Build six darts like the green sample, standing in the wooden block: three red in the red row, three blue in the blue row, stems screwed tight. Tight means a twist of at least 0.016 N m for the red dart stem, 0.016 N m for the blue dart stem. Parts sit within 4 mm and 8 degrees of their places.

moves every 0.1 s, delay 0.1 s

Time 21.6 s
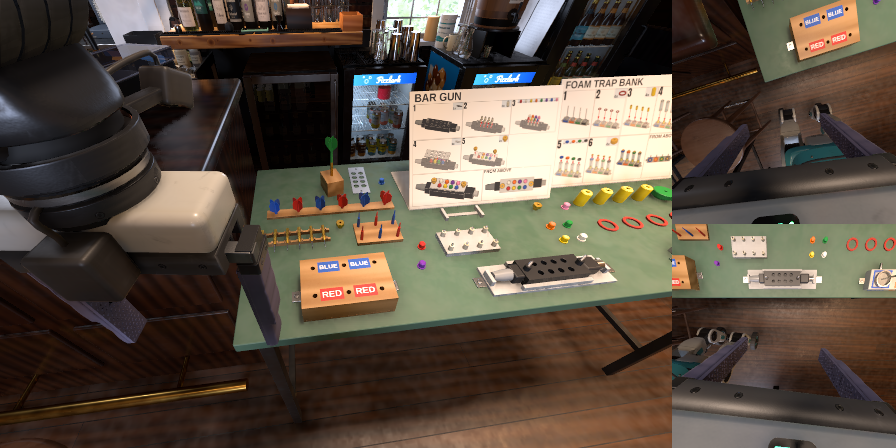C543 R623542298500600500600500498128e550491288 L468567283500600500600500498128e393500277

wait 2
R501500499
R503501498
R505502496499499499500e503504503
R507503494499498499500e504507505
R508503493499498499500e506507506
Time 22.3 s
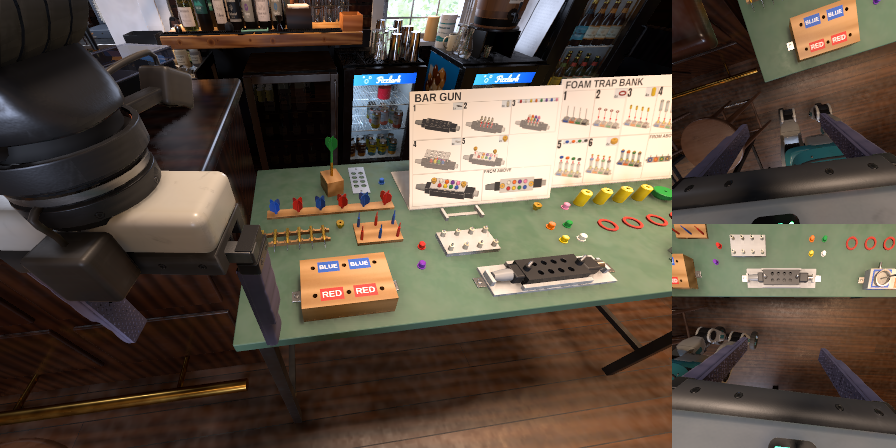C543 R624542297501600499600499499128e552493289 L468567283500600500600500498128e393500276

R510503491499498499500e507508507
R512503488498497498500e508509507
R513504487498496498500e509512508
R514504485497496497500e510514509
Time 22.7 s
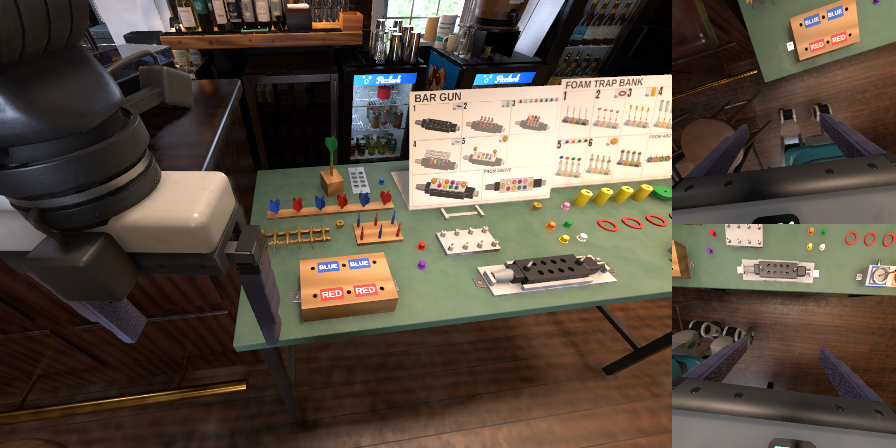C543 R629544293503600497600497504128e555497292 L468567283500600500600500498128e393500277

R516503483497496496500e511515509
R517502482496495496500e513516509
R517501480495494496500e514519510
R518500478495494495500e515521510
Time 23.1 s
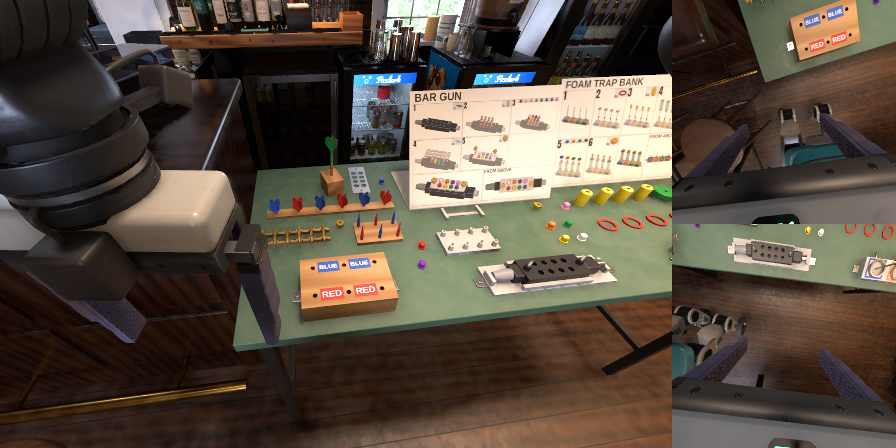C543 R636545285509599493599492511128e561504296 L468567283500600500600500498128e393500276

R519498477494493494500e515523509
R519495476492491493500e516524508
R518492475491491493500e517528508
R517490474489490493500e519530507
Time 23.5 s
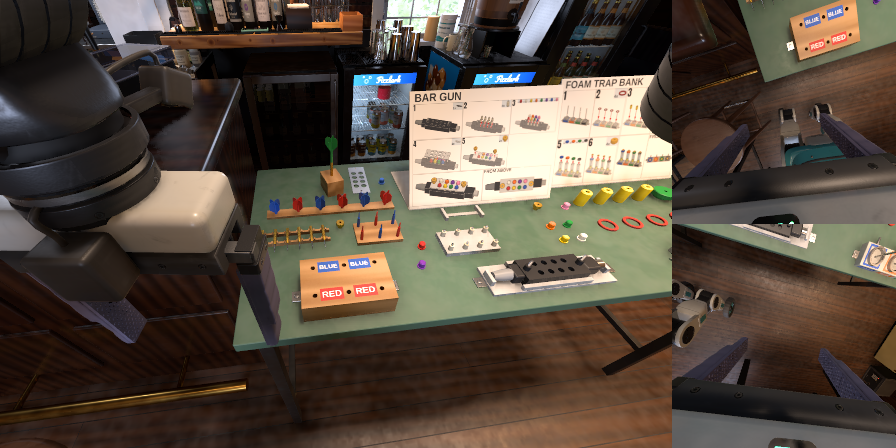C543 R645543274519597484596485525128e568515300 L468567283500600500600500498128e393500276

R517487474487488492500e519531505
R515483475486487492500e520532503
R513480477483487491500e521534501
R511476480480486491500e521537499
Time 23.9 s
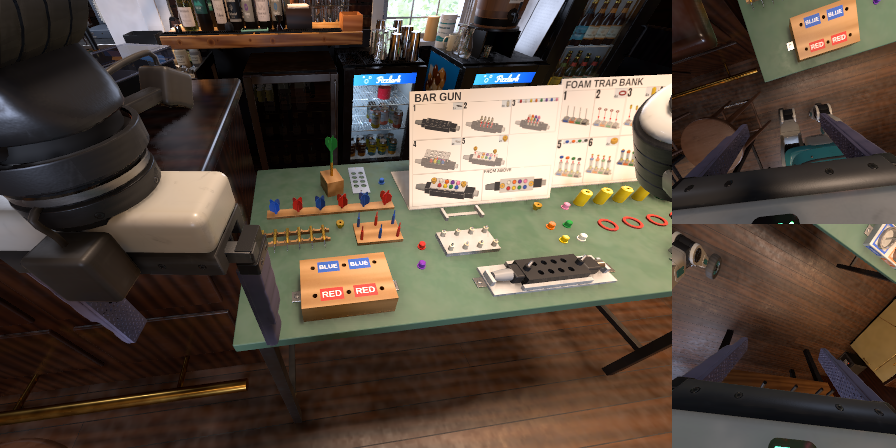C543 R652536263535589471587481545128e577529301 L468567283500600500600500499128e393500276

R509473483478484492500e521537496
R506470488475483493500e520536494
R503467493472483493500e521536491
R499466499468483494500e523538487
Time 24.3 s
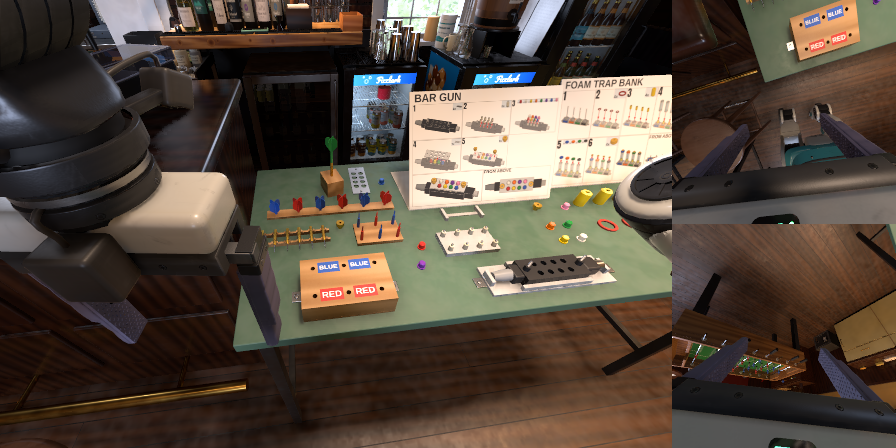C543 R655524257555570453570492570128e586545299 L468567283500600500600500499128e393500276

R496466506465482495500e525538483
R493468514461483497500e524537480
R488470522457484498500e522535478
R483471528454487498500e523532475
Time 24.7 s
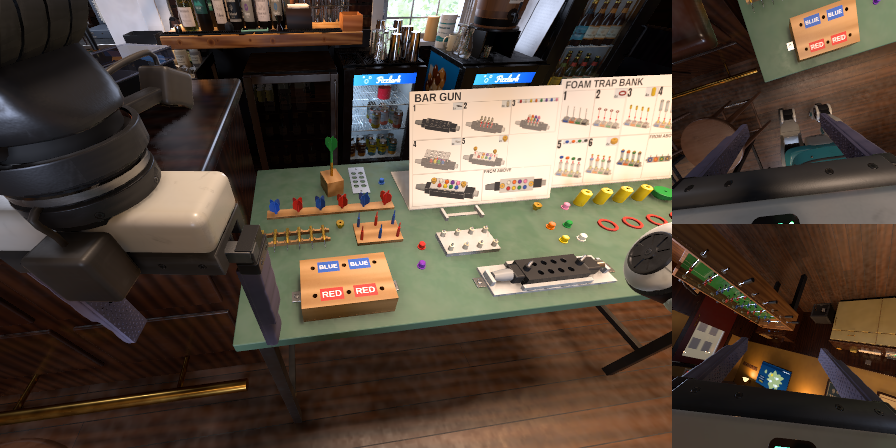C543 R652509261573534441550532580128e596562290 L468567283500600500600500498128e393500277

R477471530453493496500e524526473
R468468528455502492500e525518473
R457464524460512486500e525508476
R445463523465519480500e524501478
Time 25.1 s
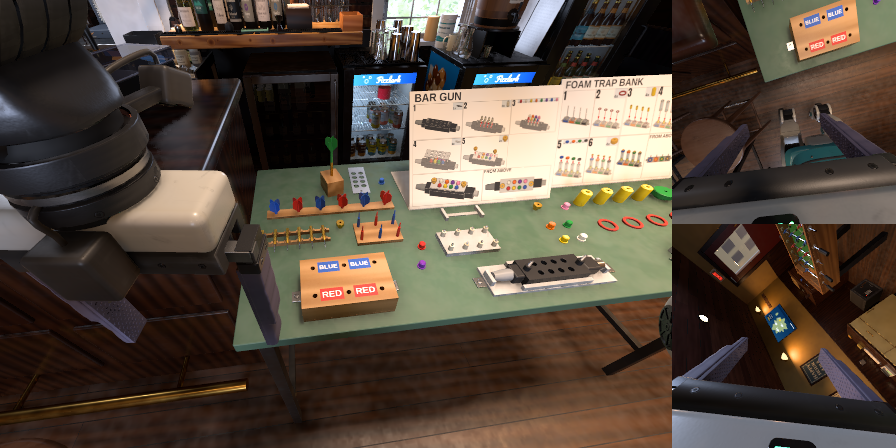C543 R640495274576483438552574544128e607570279 L468567283500600500600500498128e393500276

R435467527468523475500e524497479
R428479533470525472500e524495478
R424495539472526470500e524493477
R417511547473524465500e523492476
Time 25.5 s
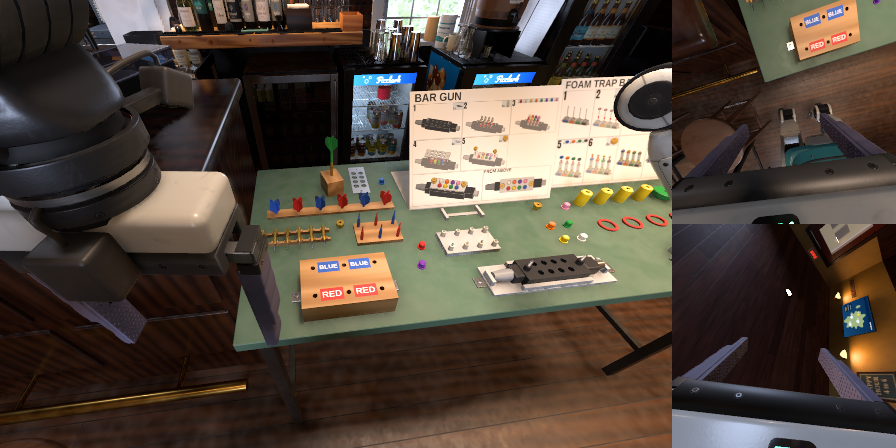C543 R610484288537429439582555486128e617569269 L468567283500600500600500498128e393500276

R405524556470515457500e519494477
R399530558468502455500
R403533550468492459500
R408537540469487464500e505500492
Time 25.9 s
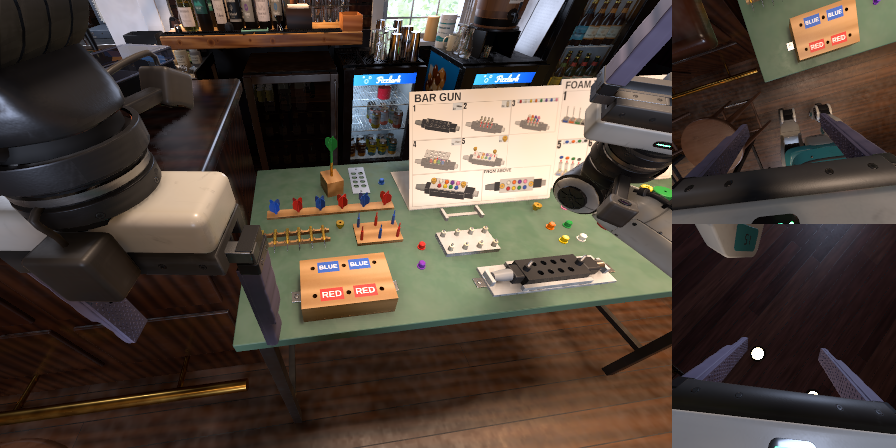C543 R575494308483406471592495462128e622568263 L468567283500600500600500498128e393500277

R410545530471488466500e502502495
R412553517480495463500e502498498
R426550504498503463500e503491503
R447539497515509467500e502487507
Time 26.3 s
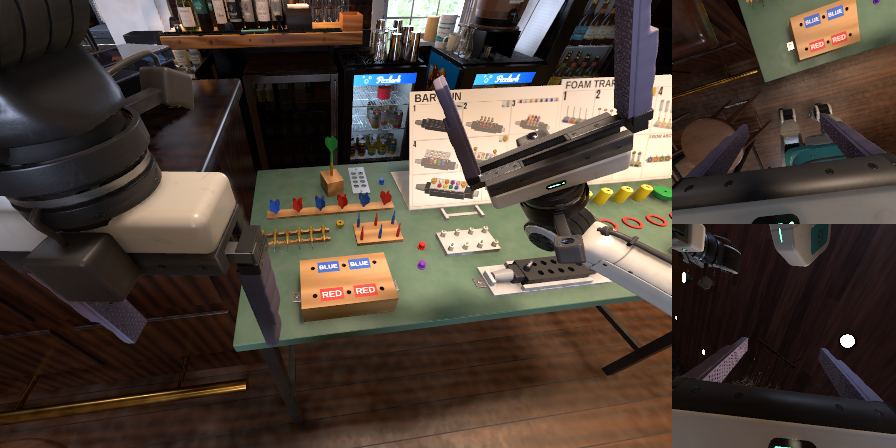C543 R531517322432427502573432488128e623567261 L468567283500600500600500499128e393500277

R464530497525511470500e501486509
R475528501530511472500
R482529507532511473500
R488530514531510474500
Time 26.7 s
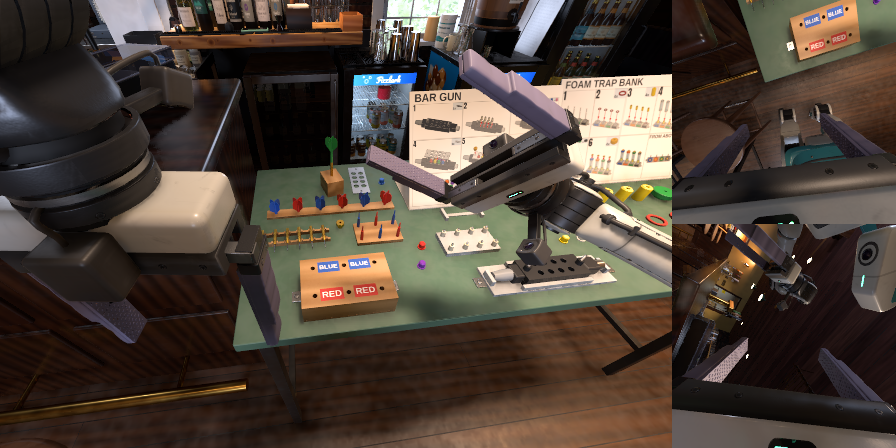C543 R516531321407463494535421449128e623561265 L468567283500600500600500498128e393500277

R494530519531510475500
R497529522533509476500
R499528521536505475500
R497528511538498474500
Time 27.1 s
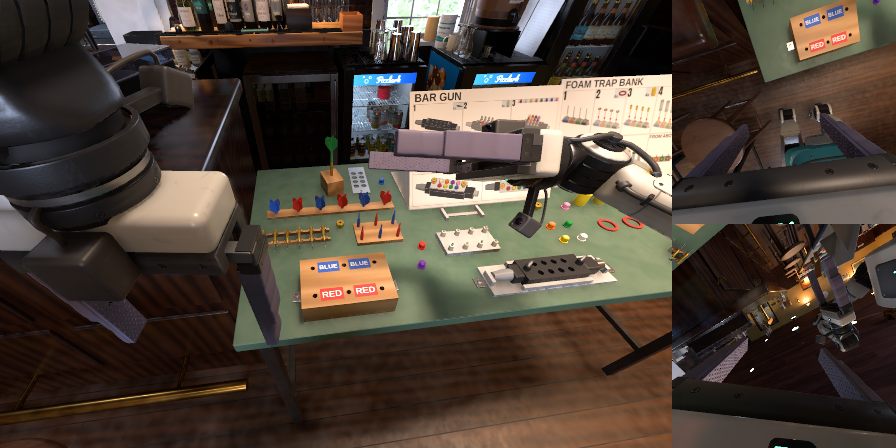C543 R514545330400502499500451413128e623553270 L468567283500600500600500498128e393500277

R495526497537490476500e495475514
R495525486533484479500e496471512
R498524482530481481500e495472511
R503524483528480482500e495473509
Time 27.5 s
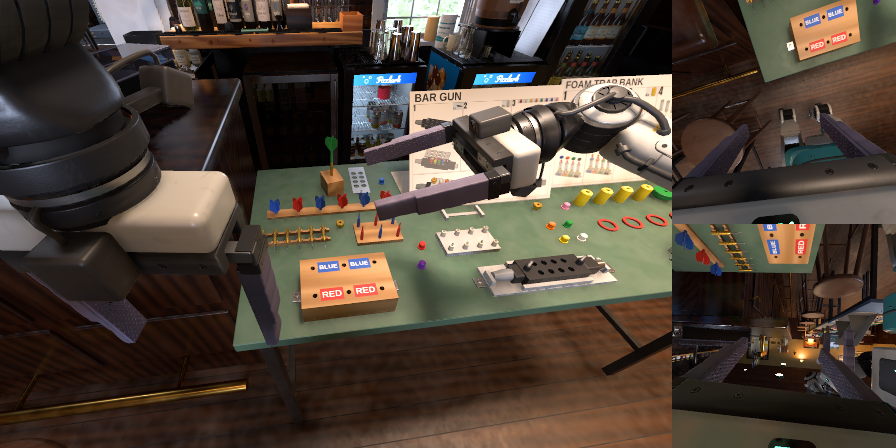C543 R512556327407537493508503400128e621542275 L468567283500600500600500499128e393500276

R508523487526480482500e495472507 Le500499500
R513521490524480482500e495471505
R517520492521480483500e495474504
R521518494519480483500e495474502
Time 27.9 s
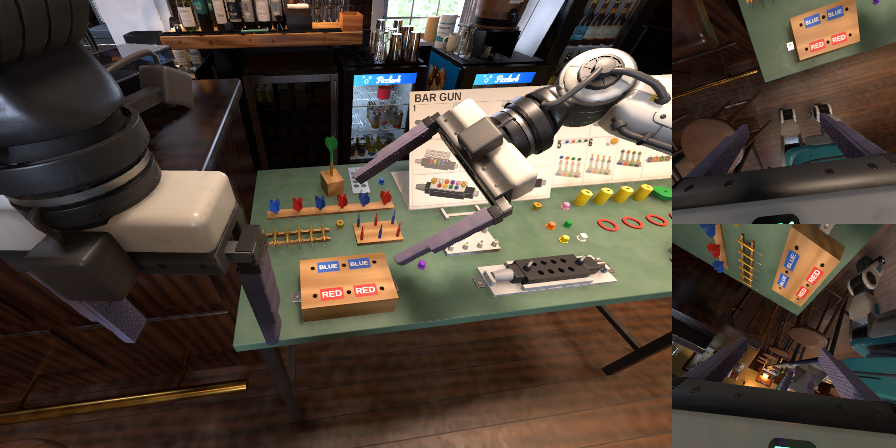C543 R516566322424564487543534416128e619530277 L468567283500600500600500499128e393499277

R524515497518481484500e495475501
R526512499516482484500e495474499
R528510501514483484500e495475498
R529508502513484485500e496478497
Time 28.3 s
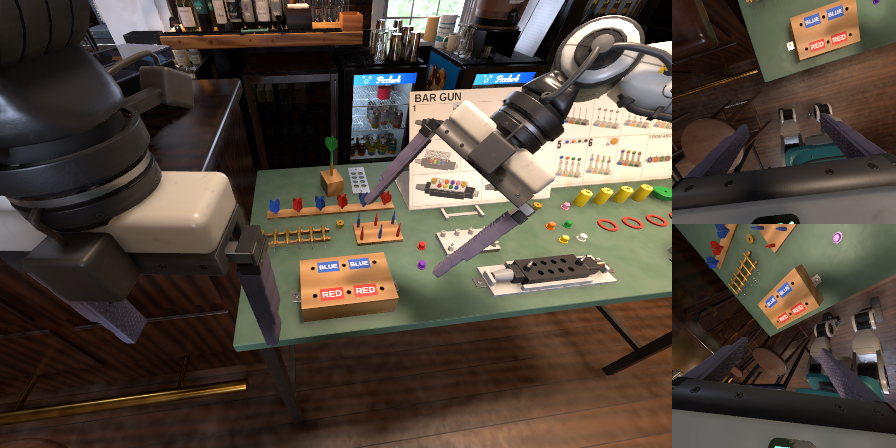C543 R526572321443582488569539440128e618522277 L468567283500600500600500498128e393500276

R529505502511484486500e496479496
R529502503509485486500e496480496
R529501503508487487500e496483496
R528500503507488488500e497483494
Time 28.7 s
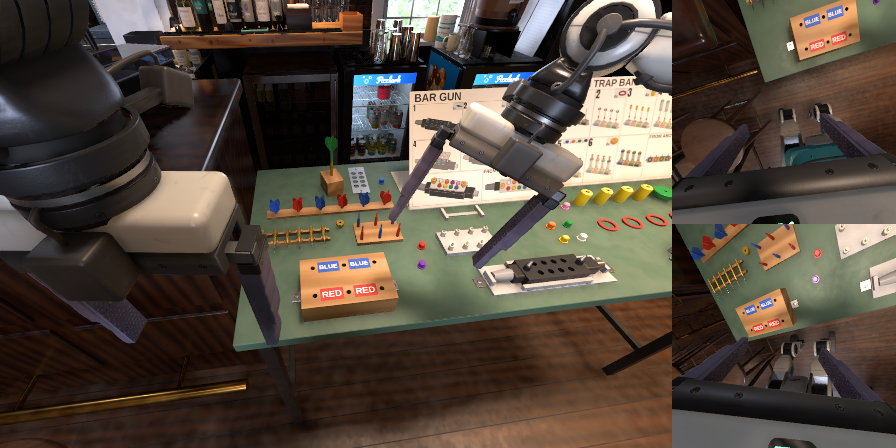C543 R540574322468594492590528468128e616511274 L468567283500600500600500498128e393500276

R527498502505489488500e496484495
R525496503504491489500e496485495
R522496503504492490500e497487495
R520497502503492491500e498489495
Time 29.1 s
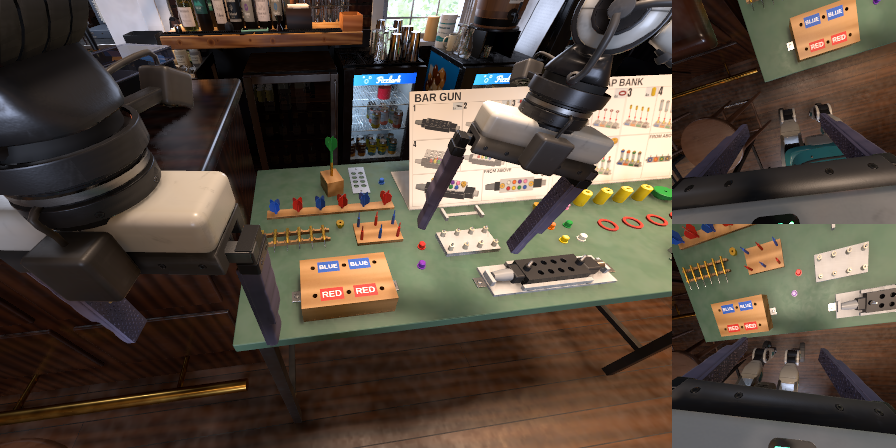C543 R552573323485599496598515485128e615505272 L468567283500600500600500499128e393500276

R518497501502493493500e498491496
R516496501502495494500e499492495
R513496501502496494500e498492496
R510497501501497495500e498494498
